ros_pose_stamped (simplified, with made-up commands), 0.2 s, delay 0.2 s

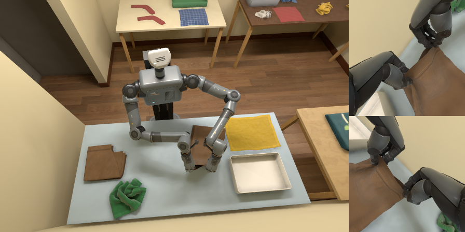R 601 99 161, 0 1 -100, 99 11 0, 0, tips 18 44 121, 24 55 124, 6 54 123, -13 50 121. L 629 222 157, -7 3 -100, -87 49 7, 2, tips 17 -34 124, 24 -52 125, 6 -54 126, -13 -48 121. Base. Camera 811 -45 1329, -46 8 -88, 19 98 0
right_pose: {position: {x: 0.6014, y: 0.0995, z: 0.1612}, orientation: {x: -0.668, y: -0.744, z: -0.001, w: 0.002}}
right_gripper: {position: 0.0000}
right_thumb: {thumb_x: 0.0178, thumb_y: 0.0439, thumb_z: 0.1211}
right_index: {index_x: 0.0242, index_y: 0.0552, index_z: 0.1243}
right_middle: {middle_x: 0.0056, middle_y: 0.0539, middle_z: 0.1234}
right_ring: {ring_x: -0.0128, ring_y: 0.0500, ring_z: 0.1209}
left_pose: {position: {x: 0.6293, y: 0.2218, z: 0.1570}, orientation: {x: 0.504, y: -0.863, z: -0.031, w: 0.020}}
left_gripper: {position: 0.0017}
left_thumb: {thumb_x: 0.0167, thumb_y: -0.0343, thumb_z: 0.1241}
left_index: {index_x: 0.0239, index_y: -0.0515, index_z: 0.1252}
left_middle: {middle_x: 0.0056, middle_y: -0.0536, middle_z: 0.1262}
left_ring: {ring_x: -0.0127, ring_y: -0.0484, ring_z: 0.1214}
base: {forward: 0.0000, left: 0.0000, turn_left: 0.000}

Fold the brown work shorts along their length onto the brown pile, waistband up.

right_pose: {position: {x: 0.5979, y: 0.0995, z: 0.1647}, orientation: {x: -0.668, y: -0.744, z: -0.001, w: 0.002}}
right_thumb: {thumb_x: 0.0213, thumb_y: 0.0675, thumb_z: 0.1089}
right_index: {index_x: 0.0223, index_y: 0.0368, index_z: 0.1160}
right_middle: {middle_x: 0.0056, middle_y: 0.0472, middle_z: 0.1201}
right_ring: {ring_x: -0.0131, ring_y: 0.0506, ring_z: 0.1209}
left_pose: {position: {x: 0.6249, y: 0.2207, z: 0.1595}, orientation: {x: 0.504, y: -0.863, z: -0.030, w: 0.017}}
left_gripper: {position: 0.0000}
left_thumb: {thumb_x: 0.0212, thumb_y: -0.0708, thumb_z: 0.1067}
left_index: {index_x: 0.0218, index_y: -0.0294, index_z: 0.1141}
left_middle: {middle_x: 0.0056, middle_y: -0.0401, middle_z: 0.1192}
left_ring: {ring_x: -0.0131, ring_y: -0.0479, ring_z: 0.1212}
